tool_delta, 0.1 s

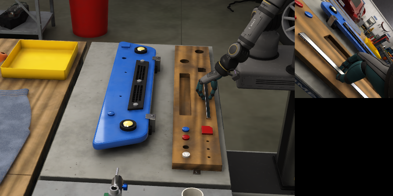R 245 957 1658, 0 100 0, -100 0 6, 13, tips 12 25 105, 18 51 105, 3 51 105. Base. Camera 969, 1 50 86, 100 -2 0

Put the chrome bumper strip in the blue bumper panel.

R500500500500500500487t501511497i500496498m500496499 B500500500
